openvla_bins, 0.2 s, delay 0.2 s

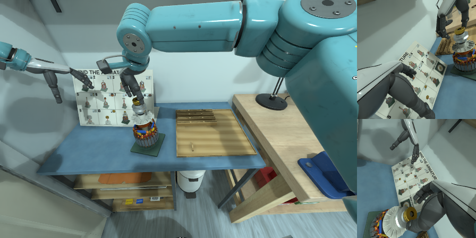R -158 -79 425, 0 74 67, -62 -53 58, 54, tips 7 8 123, 21 77 125, 4 77 125. L -402 -103 466, 15 75 65, -57 60 -56, 96, tips 15 12 123, 21 -106 124, 4 -106 125. Base. Head -12 42. Camera 1302, 0 -74 -67

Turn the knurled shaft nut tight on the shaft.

122 122 134 128 128 128 124 129 132 128 128 128 128 128 128 128 128 128 128 128 128 128 255 128 128 128 128 128 128 128 128 128 128 128 128 128 128
